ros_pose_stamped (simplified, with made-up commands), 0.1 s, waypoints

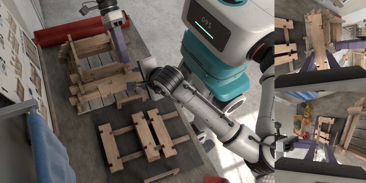R 432 -75 1097, 5 67 -74, -6 -74 -67, 34. L 411 -7 1057, -4 -66 -75, -4 -75 66, 49. Base. Camera 658 411 1709, -27 -47 -84, -87 49 1
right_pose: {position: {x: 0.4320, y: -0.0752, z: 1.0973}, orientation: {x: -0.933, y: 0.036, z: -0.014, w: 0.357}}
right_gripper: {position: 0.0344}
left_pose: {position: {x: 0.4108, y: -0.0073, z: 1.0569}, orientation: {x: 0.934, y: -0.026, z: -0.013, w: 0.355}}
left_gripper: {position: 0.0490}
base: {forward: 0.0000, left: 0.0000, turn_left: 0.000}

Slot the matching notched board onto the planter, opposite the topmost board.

right_pose: {position: {x: 0.4284, y: -0.0688, z: 1.0997}, orientation: {x: -0.926, y: 0.063, z: -0.026, w: 0.372}}
left_pose: {position: {x: 0.4036, y: -0.0108, z: 1.0648}, orientation: {x: 0.926, y: -0.061, z: -0.024, w: 0.372}}
left_gripper: {position: 0.0392}
base: {forward: -0.0005, left: 0.0000, turn_left: 0.000}
